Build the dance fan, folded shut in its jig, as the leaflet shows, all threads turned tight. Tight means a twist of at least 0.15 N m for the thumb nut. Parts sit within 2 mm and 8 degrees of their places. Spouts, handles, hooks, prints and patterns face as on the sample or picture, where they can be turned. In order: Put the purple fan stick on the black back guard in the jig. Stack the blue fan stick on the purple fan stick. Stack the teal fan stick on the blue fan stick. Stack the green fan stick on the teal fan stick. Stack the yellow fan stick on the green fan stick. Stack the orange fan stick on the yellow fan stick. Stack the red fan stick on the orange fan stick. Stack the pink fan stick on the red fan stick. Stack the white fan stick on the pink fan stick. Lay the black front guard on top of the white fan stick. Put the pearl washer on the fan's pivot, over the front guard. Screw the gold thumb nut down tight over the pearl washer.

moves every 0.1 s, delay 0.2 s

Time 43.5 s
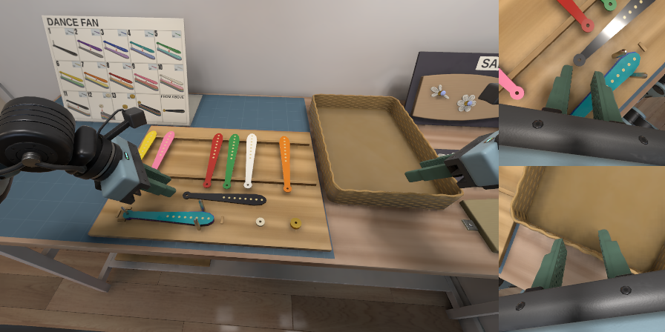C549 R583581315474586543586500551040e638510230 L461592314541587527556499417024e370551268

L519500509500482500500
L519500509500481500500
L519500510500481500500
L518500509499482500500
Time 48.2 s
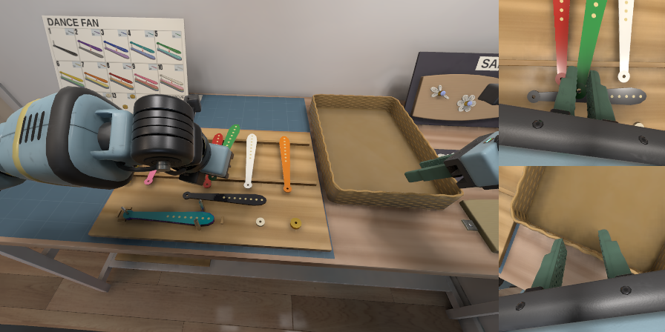C549 R583581315474586543586500551040e638510230 L480591323516588545594500467013e395554290

L481501491499519500497
L481500491500518500497
L481500491500518500497
L481501490500519500497e475492476
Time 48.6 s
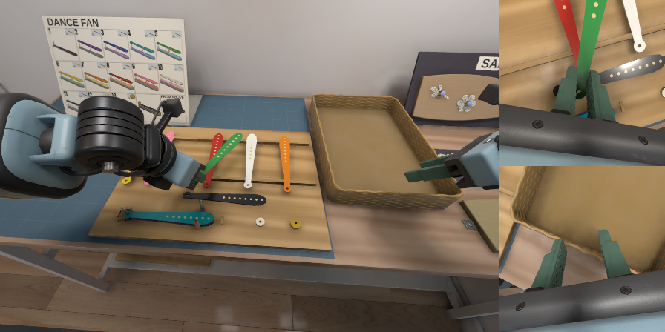C549 R583581315474586543586500551040e638510230 L472592319528588539581500442013e382553280

L481501490500519500497
L480500490500519500497
L480500491500518500497
L481501491500518500497
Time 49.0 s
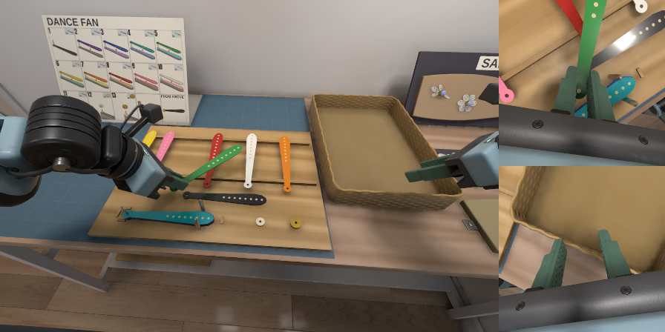C549 R583581315474586543586500551040e638510230 L463592314538588529561500421013e371550269

L481501490500519500497
L480500490500519500497
L479500490500519500497
L480501490500519500497
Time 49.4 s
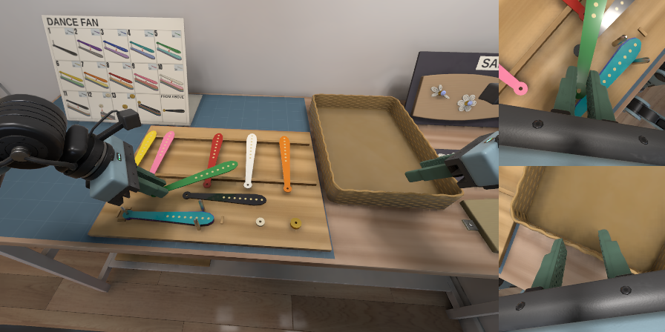C549 R583581315474586543586500551040e638510230 L454592310545588517536500407013e365549259

L480501490500519500497
L479500490500519500497
L480500490500518500497
L484504492500514501497
